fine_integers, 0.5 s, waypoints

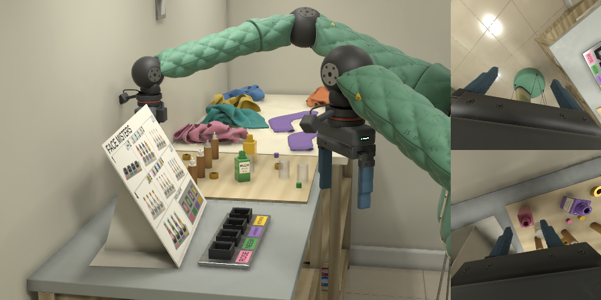R 930 -145 120, 0 0 -100, -7 -100 0, 58. L 394 518 236, 0 0 -100, 57 -82 0, 110. Camera 370 1767 642, 18 -95 -26, -98 -18 -1
92951,-14463,12008,31393,-1088,-5,5807,39443,51779,23572,29999,9318,18,11000

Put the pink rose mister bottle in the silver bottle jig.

92977,-14515,5503,31389,-1099,-22,5807,39484,51762,23560,30004,9310,12,11000
